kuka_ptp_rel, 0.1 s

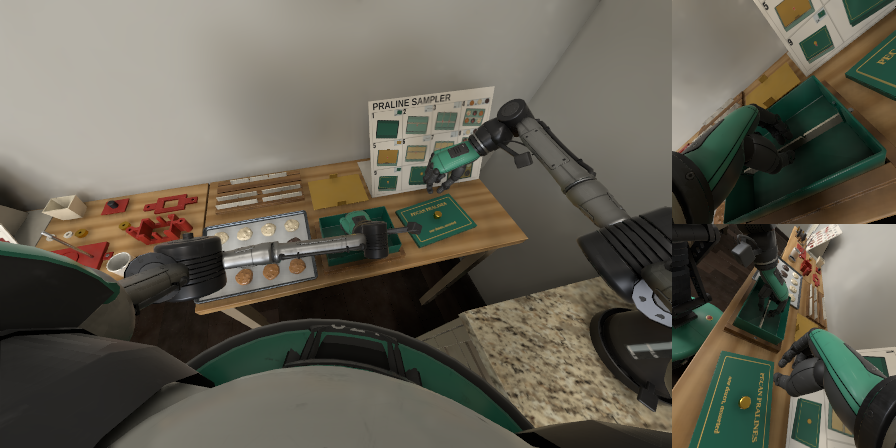R joints 58 30 -49 52 91 -89 -88, 534 -205 148, -1 0 -100, -18 98 0, 2, tips 15 34 124, 16 59 125, 6 43 74, -10 40 66, -22 39 60. L joints 37 15 -78 92 -3 -89 95, 426 -10 35, 8 2 -100, -93 -35 -8, 15, tips 15 -32 124, 24 -62 125, 7 -62 126, -10 -39 65, -22 -40 58. Torso joints 422. Base. Head 8 56. Camera 73 10 610, 55 8 -83, 14 -99 0

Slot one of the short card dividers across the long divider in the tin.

R: GRIP(2.2)
L: PTP_REL {A1 0.39, A2 0.45, A3 0.73, A4 1.74, A5 0.51, A6 -1.36, A7 -0.85}
L: GRIP(15.0)
